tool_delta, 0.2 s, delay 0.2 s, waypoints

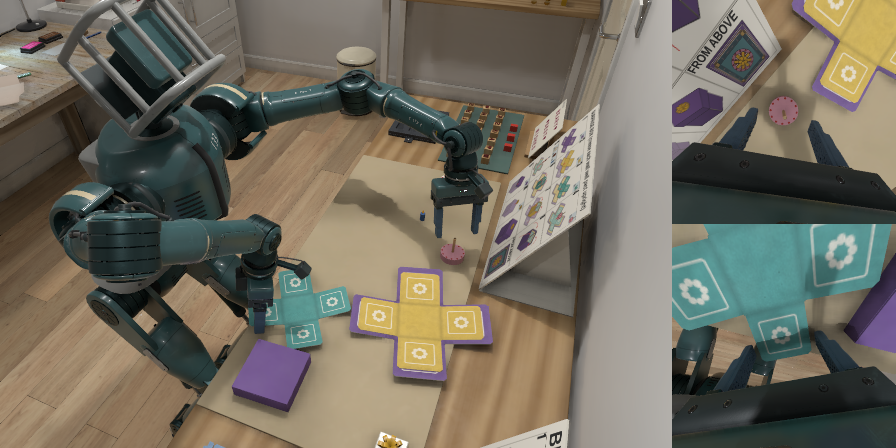R -187 814 668, -15 99 -2, 17 0 -99, 83. L 243 749 831, 3 98 -20, -99 0 -13, 71. Base. Camera 837, -2 66 75, 100 3 0

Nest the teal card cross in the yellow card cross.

R500500499500499500484 L500500500500500500500 B500500500
